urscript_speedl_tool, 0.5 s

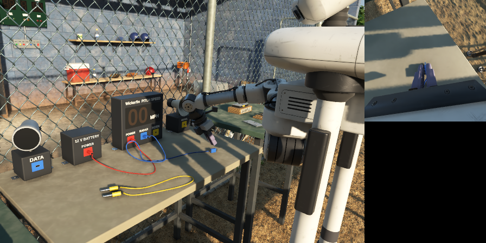R 163 450 1240, 52 84 13, 48 -16 -86, 7. Base. Camera 500, 1 28 96, 100 -4 0

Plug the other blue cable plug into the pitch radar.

speedl(in_tool([-0.030, -0.016, 0.023, -0.22, 0.42, -0.17]), a=5)
rq_move(235)
set_base([0.000, 0.000, 0.000])
